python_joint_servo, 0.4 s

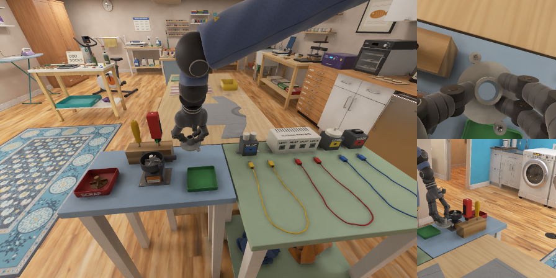R joints 133 18 -117 122 -57 2 -94, 708 40 133, 44 11 -89, 26 -96 1, 22, tips 0 -23 176, 15 22 178, -15 21 178. Torso joints 527. Base. Camera 145 -7 501, 83 -4 -56, -5 -100 0
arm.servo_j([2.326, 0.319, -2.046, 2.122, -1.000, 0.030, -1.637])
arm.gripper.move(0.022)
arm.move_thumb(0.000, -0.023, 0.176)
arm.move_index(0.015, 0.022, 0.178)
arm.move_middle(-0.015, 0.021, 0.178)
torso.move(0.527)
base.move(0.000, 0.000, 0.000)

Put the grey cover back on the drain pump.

arm.servo_j([2.359, 0.231, -1.958, 2.116, -0.983, 0.103, -1.631])
arm.gripper.move(0.007)
arm.move_thumb(0.000, -0.012, 0.172)
arm.move_index(0.015, 0.012, 0.175)
arm.move_middle(-0.015, 0.014, 0.176)
